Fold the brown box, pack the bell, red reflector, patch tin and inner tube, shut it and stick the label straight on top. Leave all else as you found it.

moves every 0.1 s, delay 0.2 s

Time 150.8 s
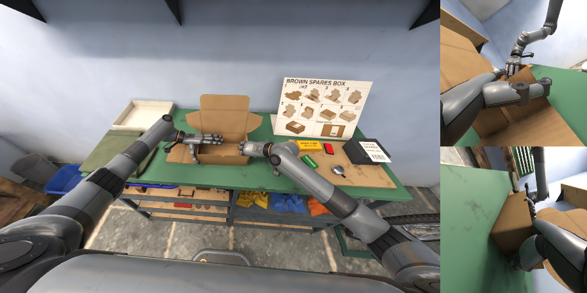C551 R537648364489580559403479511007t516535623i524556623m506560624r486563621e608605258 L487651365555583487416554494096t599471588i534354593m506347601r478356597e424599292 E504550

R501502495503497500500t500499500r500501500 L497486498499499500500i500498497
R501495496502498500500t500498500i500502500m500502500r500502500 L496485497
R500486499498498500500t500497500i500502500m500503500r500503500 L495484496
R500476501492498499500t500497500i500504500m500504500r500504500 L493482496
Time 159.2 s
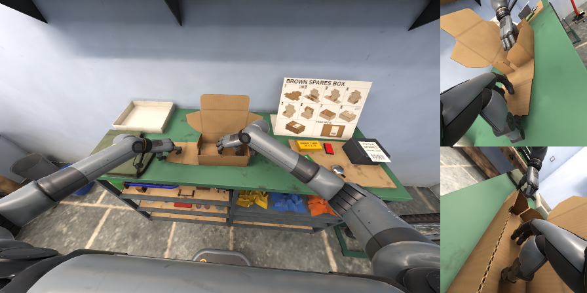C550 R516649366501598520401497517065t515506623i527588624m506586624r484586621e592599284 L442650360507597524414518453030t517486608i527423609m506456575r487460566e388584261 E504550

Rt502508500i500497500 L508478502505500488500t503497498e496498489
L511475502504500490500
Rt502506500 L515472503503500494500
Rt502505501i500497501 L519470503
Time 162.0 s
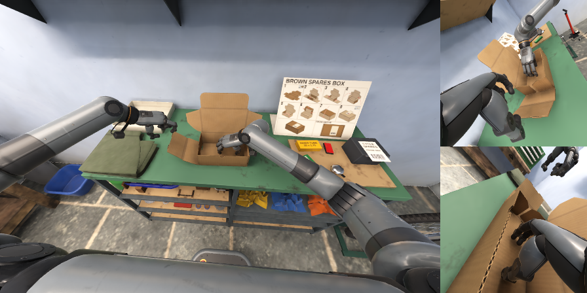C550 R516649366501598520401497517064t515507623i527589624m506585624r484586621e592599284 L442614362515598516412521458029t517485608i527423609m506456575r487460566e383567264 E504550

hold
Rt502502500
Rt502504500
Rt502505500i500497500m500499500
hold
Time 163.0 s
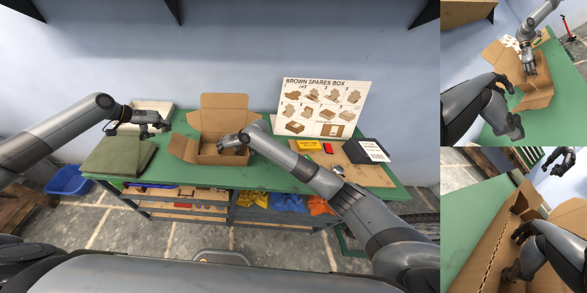C550 R516649366501598520401498517065t515507623i527589624m506586624r484586621e592599284 L439614363516598515411521459028t517484608i527423609m506456575r487460566e383568265 E504550

Ri500499501
Rt502503500i500498501
Lt500501501i500499502m500500501
Lt500505508i500492510m500499513r500501506
Lt500515514i501481515m500484535r500496529
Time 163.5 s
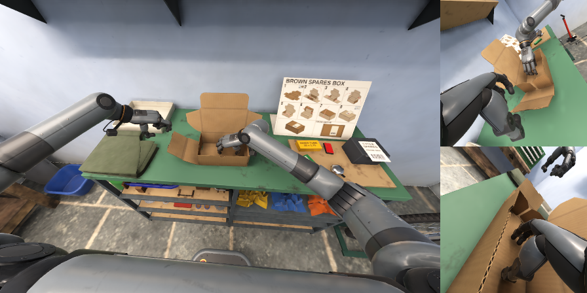C550 R516649366501598520401497517065t515507623i527589624m506586624r484586621e592599284 L440614363516598515411521459028t517484608i527423609m506456575r487460566e383568265 E504550

Lt500524512i502476511m500455545r498467551
Lt500522506i502482503m500447533r495438546
Lm500458513r495440523
Lm500476501r497470504
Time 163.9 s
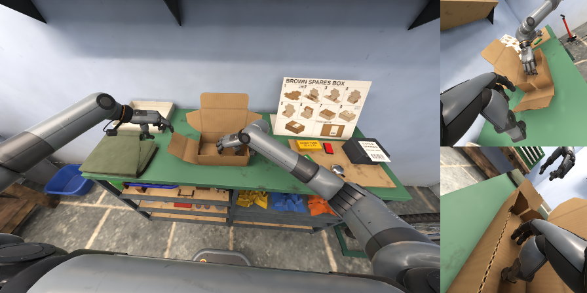C550 R516649366500598520401497517065t515506623i527589624m506586624r484586621e592599284 L440614363516598515411521459061t517499621i528402624m506440611r487455599e383568265 E504550

Lt500502500m500488500r499486498
Li500499500m500499500r500496499
L493510502499502498500t500495502i500504500m500510500r500503499
L482522499497506494500t500488502i499509500m500512500r501510499
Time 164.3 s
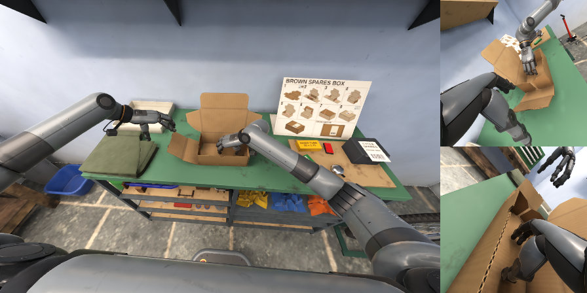C550 R516649366500598520401497517065t515507623i527589624m506586624r484586621e592599284 L440614363516598515411521459096t517512622i529398625m506395624r482398622e383568265 E504550

Ri500498500 L478538499498505490500t500486502i499511500m500512500r501510499
Rt502501501 L481554500500501488500i499510499m500512500r501511500
L491553501502498490500t500494500i499510500m500512500r501512500e509529494
L502540502501498494500i500504500m500505500r501511500e508520497
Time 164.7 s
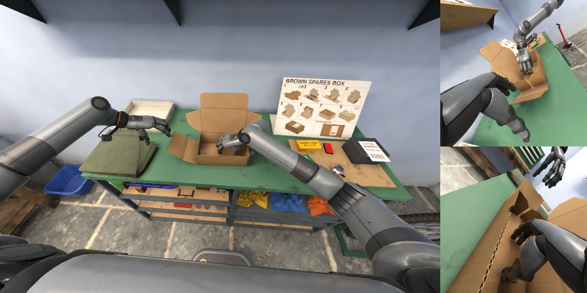C550 R516649366500598520401497517065t515507623i527589624m506586624r484586621e592599284 L434623361525596512411528463080t517504623i528407625m506407625r483405621e384575264 E504550

L510524503501499498500t500497498i500505500m500504500r500505500
Rt502503500i500499501 L513515503t500492499i500504500r500503500
Rt502504500 L516501503500502499500t500497500i500502500
Ri500498501 L523486504501504497500t500488500i499508499m500505499
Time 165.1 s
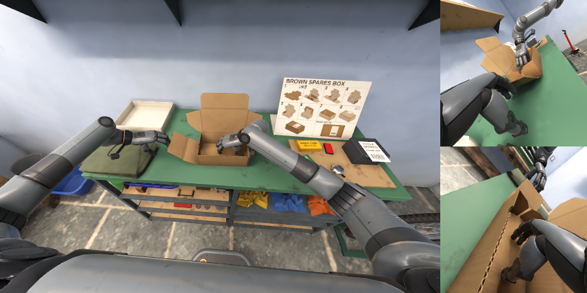C550 R516649366501598520401498517065t515506623i527589624m506586624r484586621e592599284 L434640361535593515415538463064t517496624i527416625m506417625r484417621e389585263 E504550

L527478505501505497500t501478498i499513498m500507499
L528477506500507498500t501477497i499513498m500507499
Rt502502500i500498500 L529477507500508499500t500505500i501494501m500496501
Rt502502501 L531479508500509500500m500493501
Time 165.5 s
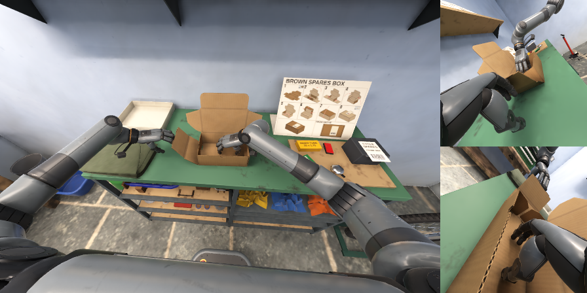C550 R516649366500598520401497517065t515507623i527589624m506586624r484586621e592599284 L444634362539591514415541469035t517477623i526428624m506424624r484418621e390586266 E504550

Ri500499500 L532482509499511500500m500492501
L533485510499512500500m500495500e514498527
Ri500499501 L533490510499511500500e516499527
L531497509500510500500e517502523
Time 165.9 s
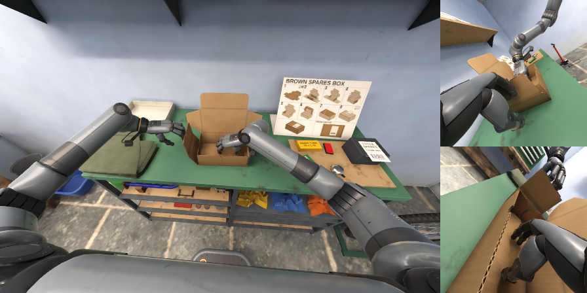C550 R516649366501598520401497517065t515506623i527589624m506586624r484586621e592599284 L458624364541591508411542482051t517486623i527420625m506418625r484418621e395585276 E504550

Rt502503500 L529504507500509500500m500499500
Rt502504500i500498500 L527510506500506500500
Rt502505500i500497500m500499500 L526517504500504501500m500501500
L524523504500504502500
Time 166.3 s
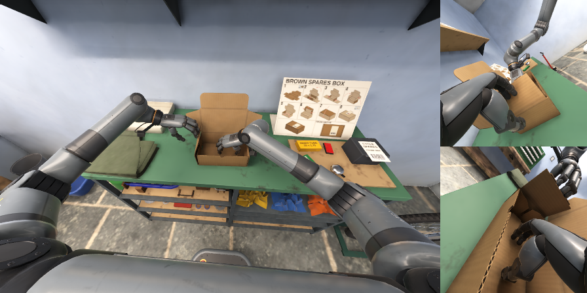C550 R516649366501598520401497517065t515507623i527589624m506586624r484586621e592599284 L471623366542591502409542495053t517487623i527420625m506416625r484418621e402587285 E504550

Rt502503501i500497501 L521527504499503505500i500499500m500502500
Ri500498501 L517529503499502511500m500502500
Rt502503501m500501500 L512527503500500518500
Rt502502500 L508523503501500524500
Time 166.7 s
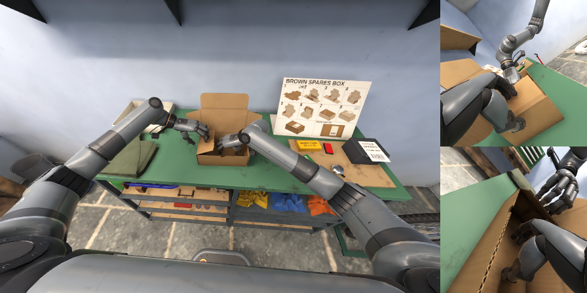C550 R516649366501598520401497517064t515507623i527589624m506585624r484586621e592599284 L480630366539592500408539499052t517487623i527420625m506418624r484418621e407589289 E504550

L504516504501500520500
Rt502503500 L501508504500500510500
hold
L499503503
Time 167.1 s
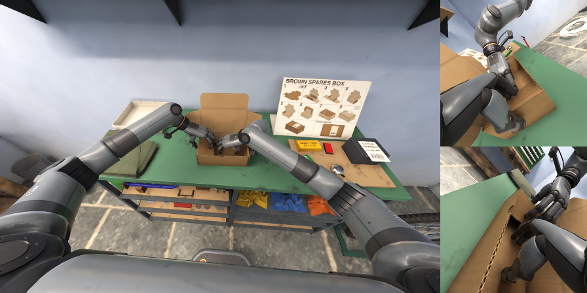C550 R516649366500598520401497517065t515507623i527589624m506586624r484586621e592599284 L483639366511599500401511500052t517487623i527419625m506418624r484418621e410586294 E504550

Rt502502501
L501505503503500501500t500495500i500505500r500505500
L502507504507501501500m500501500e494499496
Rt502501500 L501509504507501501500t500495500i500499500m500500501r500505500
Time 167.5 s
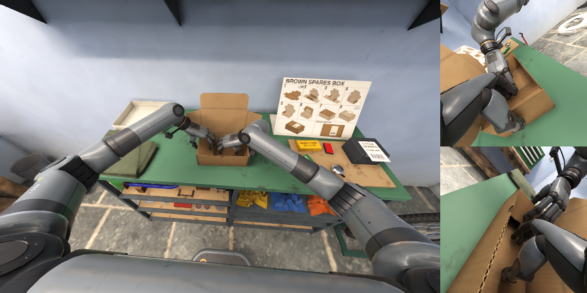C550 R516649366500598520401497517065t515507623i527590624m506586624r484586621e592599284 L483640366509600500400509500053t517487623i527419625m506418625r484418621e411586294 E504550

Rt502503500 L500509504t500495500i500502500m500502500r500503500
Rt502504500i500497500m500499500 L500510504t500494499i500503499
Ri500498500 L501510504i500505499m500503499r500502500
Rt502503501 L501510504t500494500i500505500r500502500
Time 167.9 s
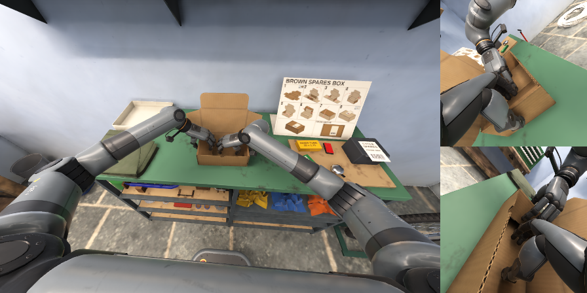C550 R516649366500598520401497517065t515506623i527589624m506586624r484586621e592599284 L483641366507599508400507502048t517484624i527420625m506419625r485424621e409586293 E504550

L500510503t500493499m500502499r500502500
Rt502502501m500501500 L500510503t501491499i500504500m500502500r500502500
Ri500499501 L500510504t501490499i500504500m500503500r500502500
L500510503t501490499i500505500m500503500r500502500
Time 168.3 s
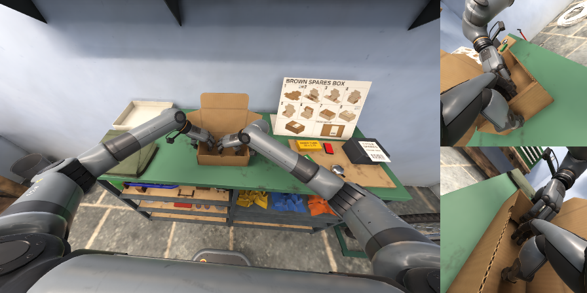C550 R516649366501598520402497517065t515506623i527589624m506585624r484586621e592599284 L483644367507599508400507502042t517482623i526425624m506422624r485426621e409587293 E504550

L500510503t501489499i500505500m500503500r500502500
Rt502505500i500498500m500499500 L501509503t501488498i500505499m500504500r500503500
Rt502506500i500497500 L501508503t501487498i500506499m500504500r500503500
Rt502507500 L501508503t501486497i500506499m500504499r500503500
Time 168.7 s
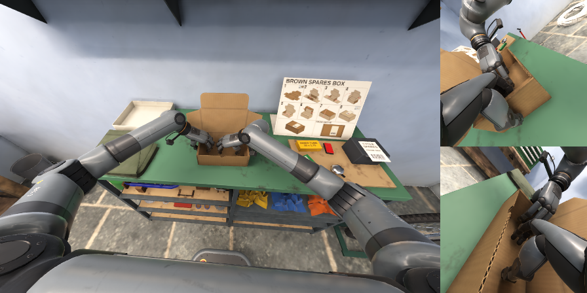C550 R516649366501598520402497517065t515506623i527589624m506586624r484586621e592599284 L482646367507599509400507502033t517477623i526430624m506426624r485429621e410588292 E504550

Rt502506501 L501508503t502485497i500506499m500503499
Rt502505501i500498501 L502508503t502485497i500506499m500503500r500502500
Rt502504501 L502508503t502485497m500503500r500502500
Rt502503500 L501508503t502484496i500507498
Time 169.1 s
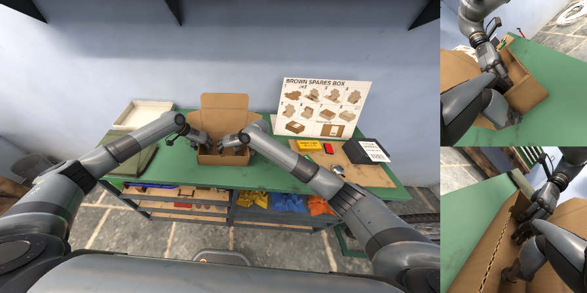C550 R516649366501598520402497517064t515506623i527589624m506585624r484586621e592599284 L481647367507599509400507502025t516473622i525433624m506430623r486432621e410588292 E504550

Lt502483495i499508498
Rt502504500 L501508503t502483495m500502499r500504499
L500508503t502482495i499509498
L500508503i499510497m500503499
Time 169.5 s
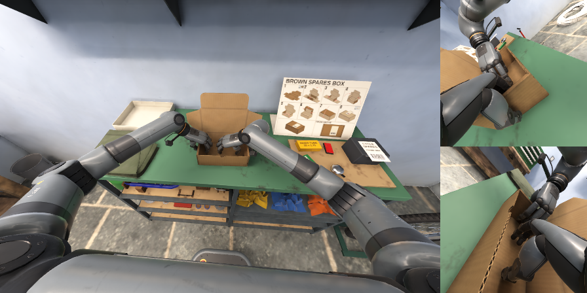C550 R516649366501598520402497517064t515507623i527589624m506585624r484586621e592599284 L481647367507599509400507502023t516472622i525433624m506432623r486433621e409588292 E504550

Rt502503500m500501500 L500508503t503481494i499511497
Ri500498500 L499508503
Rt502502500 Lt503479493i499511497m500503499r500504499
Rt502502501 L499508503
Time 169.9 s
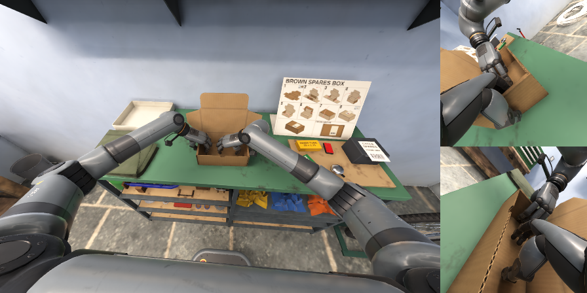C550 R516649366500598520402497517065t515507623i527589624m506586624r484586621e592599284 L480647367507599509400507502022t516471622i525433624m506432623r486434621e409588292 E504550

Ri500498501 L498507503
Rt502501501
L498507503t503477492i499515496m500506498
R503520500 L496507503
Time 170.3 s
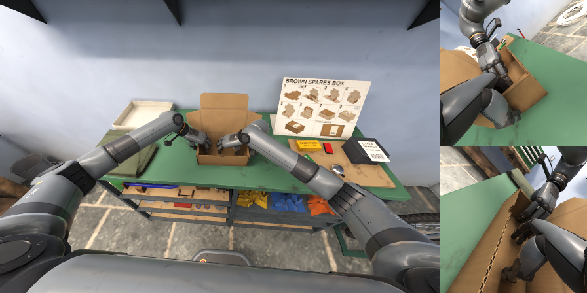C550 R516649366501598520402497517064t515507623i527590624m506586624r484586621e592599284 L480647367507599509400507502021t517470622i525433624m506432623r486434621e409588292 E504550

Rt502502500
Ri500498500
Rt502503500 L497507503t503479493r500505498
Rt502503501
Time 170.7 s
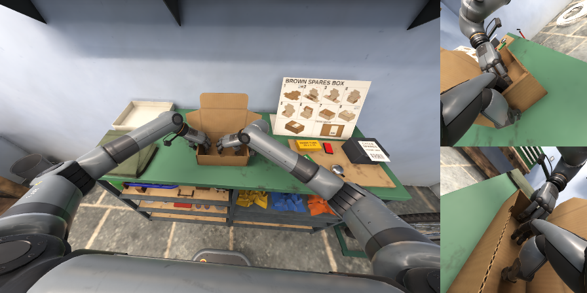C550 R515649366500598520402497517064t515507623i527589625m506586624r484586621e591599284 L479647367507599509400507502019t516468622i525433624m506433623r486434621e408588291 E504550

Rt502502501 Lt503479493i499515496m500507499
hold
R504520500 L500507503
L500508503t504480493i499514496m500506498
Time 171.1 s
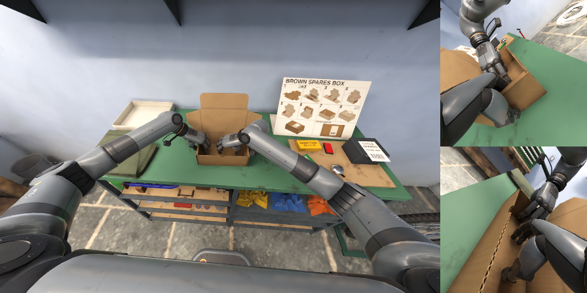C550 R516649366501598520402497517065t515506623i527589624m506586624r484586621e592599284 L479647367507599509400507502014t516466622i525436624m506435623r486436620e408588291 E504550

hold
Rt502502500 L499509503
hold
hold
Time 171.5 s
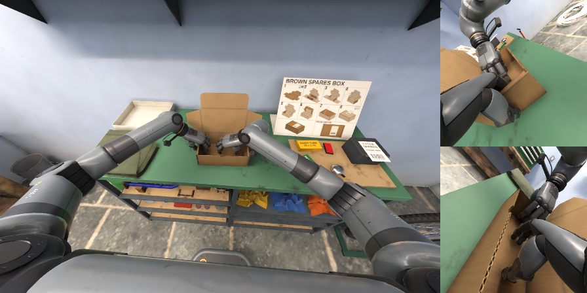C550 R516649366501598520402497517065t515506623i527589624m506586624r484586621e592599285 L479647367507599509400507502012t517465622i525438623m506437623r486437620e409588292 E504550

Ri500499501
L500503504
hold
Lt503480492i499513496m500506498r500503500
hold
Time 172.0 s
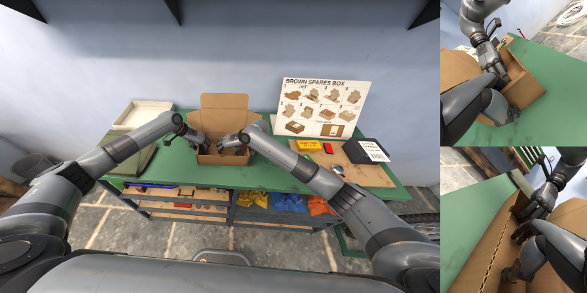C550 R516649366500598520402497517065t515506623i527589624m506586624r484586621e592599284 L478647367507599508400507502010t517465622i525438623m506437623r486437620e408588292 E504550

L500502503
Lt504480493m500504499
L502502504t503481493i499510497r500501500
Li499511496m500504499
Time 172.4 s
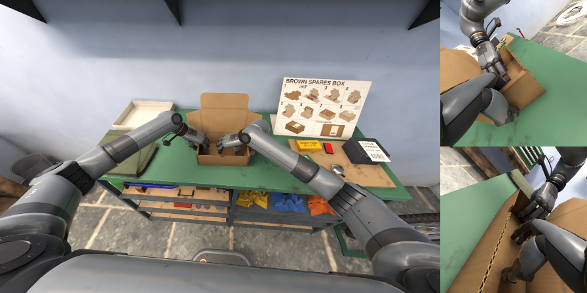C550 R516649366500598520401497517065t515506623i527589625m506586624r484586621e592599284 L478647367507599508400507502005t516462621i525442623m506440622r486439620e408588291 E504550

Lt503482493i499511496
L503504503t501492497i500505498m500502499
L504507503t501500500i500499500m500499500r500499500
L504508503t500501500
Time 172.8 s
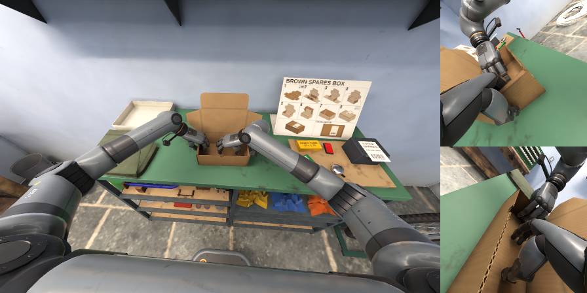C550 R516649366500598520401497517065t515506623i527589625m506586624r484586621e592599284 L478647367507599508400507502005t516462622i525442623m506441622r486440620e408588291 E504550

Lt500501500i500498500m500497500r500497500
L502505503t500501499i500497500m500497500r500497500
Li500498500m500499500
hold
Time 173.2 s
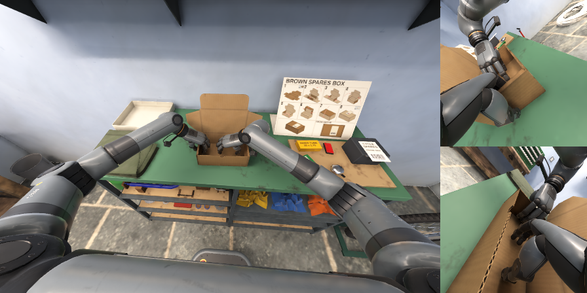C550 R516649366500598520401497517065t515506623i527589625m506586624r484586621e592599284 L479649367507599508400507502010t516466622i525440623m506439622r486438620e409588291 E504550

Lt501498500
hold
Lt501497500
hold
Lt501497499
Lt501502500i500497501m500497502r500499501
Lt501504501i500500501m500501502r500503501
L500503503t500504502i500501501
Lt500503502i500503501m500504501r500505500
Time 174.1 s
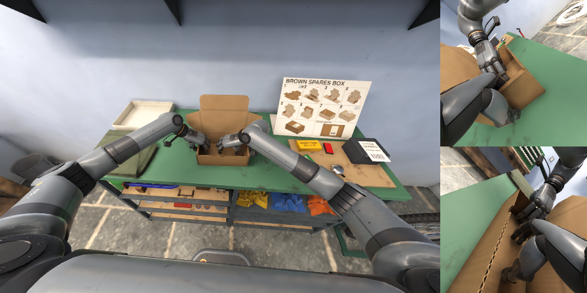C550 R516649366500598520401497517065t515506623i527589625m506586624r484586621e592599284 L479649367507599508400507502013t516467622i525438623m506438623r486436620e409588291 E504550

Li500504500m500504500r500505500
Lt500501500i500505500m500505500r500505500
Li499506500m500505500r500505500
Lm500505500r500505500
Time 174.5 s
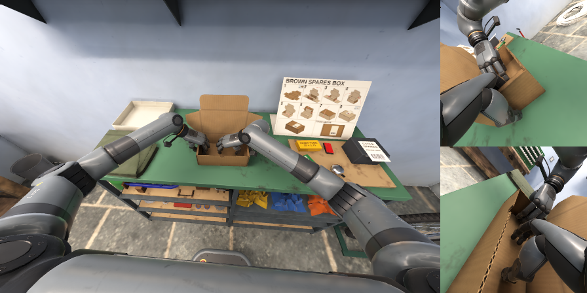C550 R516649366500598520401497517065t515507623i527589625m506586624r484586621e592599284 L479649366507599508400507502015t517472624i525440625m506440625r486441621e409588291 E504550

Li499506500m500500499r500500499
Lt501493499i500503499m500501499r500502499
Lt502484496i499507496m500503498r500503499
Lt503475491i499512493m500507497r500503499
